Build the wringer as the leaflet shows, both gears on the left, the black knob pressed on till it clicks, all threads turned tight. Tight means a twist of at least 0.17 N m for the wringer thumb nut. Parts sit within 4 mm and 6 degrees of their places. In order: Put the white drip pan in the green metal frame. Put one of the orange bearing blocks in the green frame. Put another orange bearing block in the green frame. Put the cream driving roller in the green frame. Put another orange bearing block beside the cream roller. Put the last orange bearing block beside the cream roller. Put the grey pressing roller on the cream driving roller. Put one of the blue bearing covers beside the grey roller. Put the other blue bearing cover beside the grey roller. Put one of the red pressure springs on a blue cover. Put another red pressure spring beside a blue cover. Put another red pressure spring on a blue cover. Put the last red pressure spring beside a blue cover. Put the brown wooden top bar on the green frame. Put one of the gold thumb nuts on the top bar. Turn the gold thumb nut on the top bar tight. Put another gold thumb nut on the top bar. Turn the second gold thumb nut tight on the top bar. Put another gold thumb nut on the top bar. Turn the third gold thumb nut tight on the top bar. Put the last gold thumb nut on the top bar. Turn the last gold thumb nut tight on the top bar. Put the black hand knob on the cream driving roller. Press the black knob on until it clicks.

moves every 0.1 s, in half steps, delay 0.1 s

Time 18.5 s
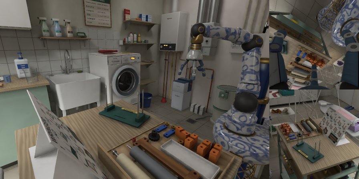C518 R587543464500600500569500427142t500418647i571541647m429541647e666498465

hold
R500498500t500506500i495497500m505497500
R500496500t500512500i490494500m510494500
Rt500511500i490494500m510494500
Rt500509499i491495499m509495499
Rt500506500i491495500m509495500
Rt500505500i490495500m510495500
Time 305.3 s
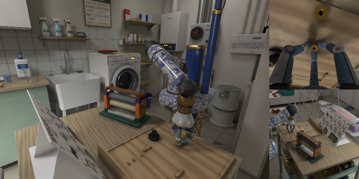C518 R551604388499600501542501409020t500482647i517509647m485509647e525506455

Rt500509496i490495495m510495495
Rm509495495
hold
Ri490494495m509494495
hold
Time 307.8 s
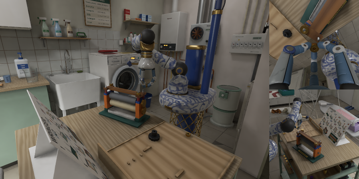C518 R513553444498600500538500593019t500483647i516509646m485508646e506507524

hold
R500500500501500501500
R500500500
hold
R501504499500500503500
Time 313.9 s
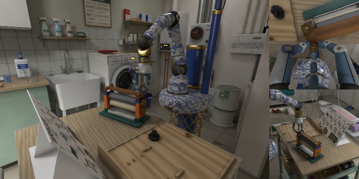C518 R511560447499600500461500592028t500477647i520511646m481510647e558461503

R500500500501382499500t500498500m498502500
R500500500501382499500
R499500499500382500500e474508519
R499500499500384500500t500501500
R499500499500384500500e466514528
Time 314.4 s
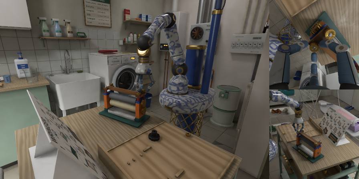C518 R511560446499600501400499509035t500474646i522512646m478512646e551463508

R500500500500384500500
R500500500500384500500e454522533
R500500500501384499500
R499500499501384499500
R501500499500384500500e444536531
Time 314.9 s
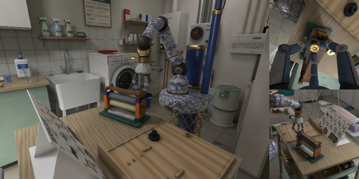C518 R511560446500600501446501416034t500475646i522512646m478512646e539469516

R503500500500384500500
R500500500500384500500
R500500500501386499500e444548523
R501500499501386499500
R500500500500384500500
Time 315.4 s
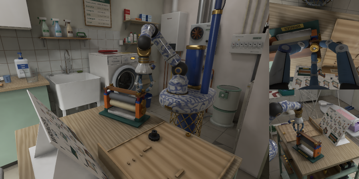C518 R511560446500600501548501413034t500475646i522512646m478512646e524481524

R503500500500384500500e452554513
R503502500500384500500
R500502500500384500500
R501500501501384501500
R501500501501384501500e462556501
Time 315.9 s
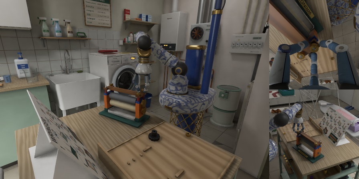C518 R511560446499600501600501502034t500475646i522512646m478512646e513495526

R501500501500384500500
R500500500501384499500
R500500500501384499500
R500500500500384500500e473552492
R499500501500392500500
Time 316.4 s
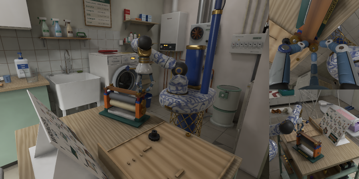C518 R512560446499600501545500589034t500475646i522512646m478512646e505510525

R500500503500432500500
R500500500500474500500
hold
hold
R501500499500502500500t500502500i498499500m502499500
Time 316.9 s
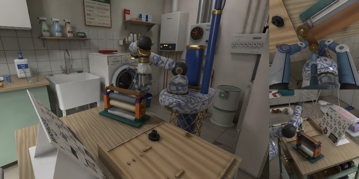C518 R511560446499600500505500600034t500475646i522512646m478512646e503513525

R501500499501504501500t500504500i496498500m504498500
R500500500501508501500t500504500
R500500500500514500500t500504500i496498500m504498500
R501498501499528499500t500504500i496498500m504498500
R500498500500546500500t500504500i496498500m504498500e507486504
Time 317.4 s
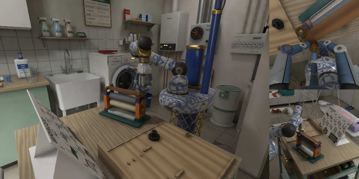C518 R512561446499600501517500599024t500480646i517510646m483510646e504511525

R500500500500578500500t500499500i496498500m504498500
R501500499500604500500t500499500i495498500m501499500
R500500500500616500500t500504499i496498498m503496498e527450505
R500500500499620501500t500511496i490495495m509493495
R501498499499618501500t500515494i484493491m515490491e531450501
